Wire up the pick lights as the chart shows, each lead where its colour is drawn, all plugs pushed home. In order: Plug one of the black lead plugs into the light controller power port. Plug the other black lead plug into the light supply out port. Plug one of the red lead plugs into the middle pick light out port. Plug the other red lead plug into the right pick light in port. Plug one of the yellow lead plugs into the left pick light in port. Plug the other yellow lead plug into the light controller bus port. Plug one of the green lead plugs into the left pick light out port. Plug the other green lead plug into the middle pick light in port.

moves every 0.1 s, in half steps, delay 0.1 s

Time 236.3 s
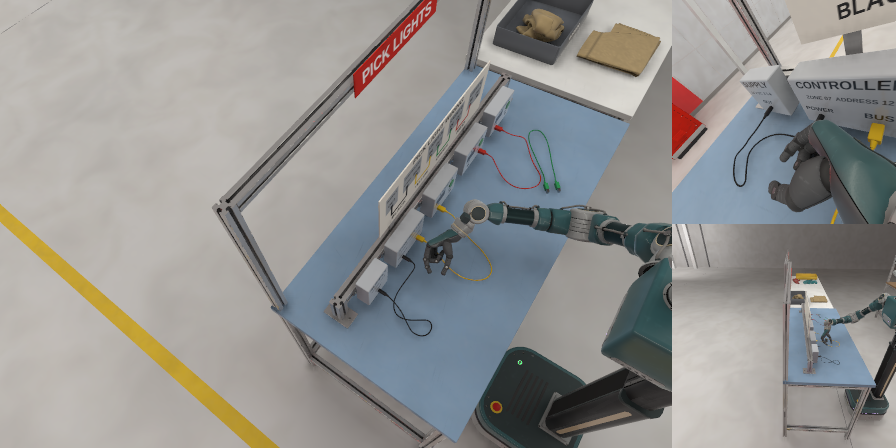C559 R549826393491552415404518521015t515525625i515569625m506543574r490540566l478539560e658800417

R485502482524476515500
R485502482523476514500
R487500483523476514500
R490500486521478514500
R495500490516484510500
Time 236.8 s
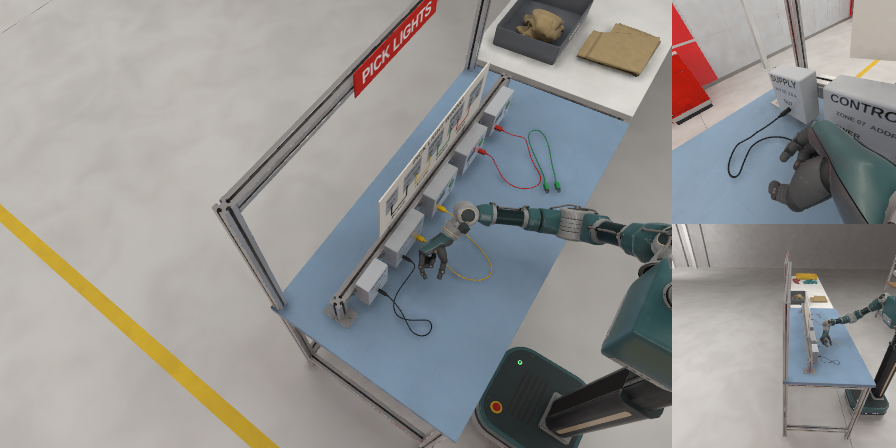C559 R545827390501568427400503501015t515525625i515569625m506543574r490540566l478539560e650798417

R498500495509492505500
hold
hold
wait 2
B499496500
B499491500
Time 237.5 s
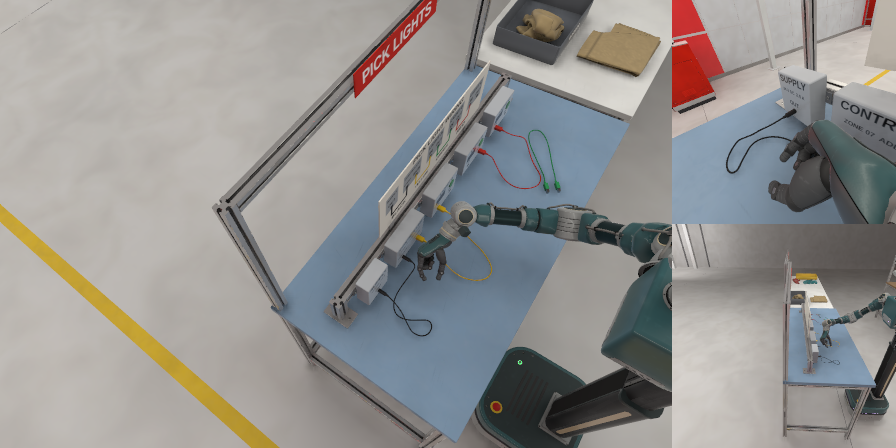C559 R545827389502571430400500497015t515525625i515569625m506543574r490540566l478539560e649798417

R503498499 B498486500
B497481500
B496476500
B496472500
B496469499
